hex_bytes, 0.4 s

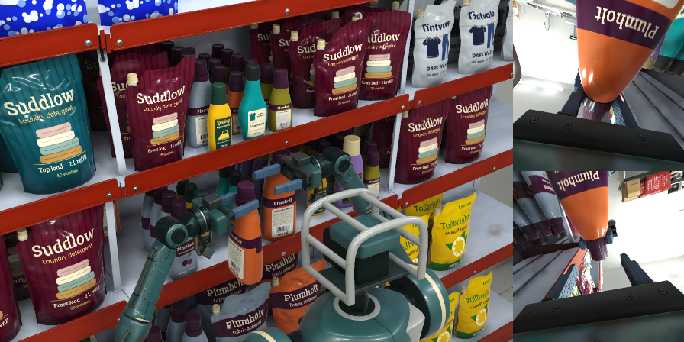R 32 807 1458, -84 0 -55, 55 0 -84, 77. L -21 836 1422, 80 -5 60, -60 0 80, 49. Base. Camera 2121, 0 47 88, 100 0 0

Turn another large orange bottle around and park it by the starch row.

8008008008008008004C08047F283F8497EC7EFA57800800800
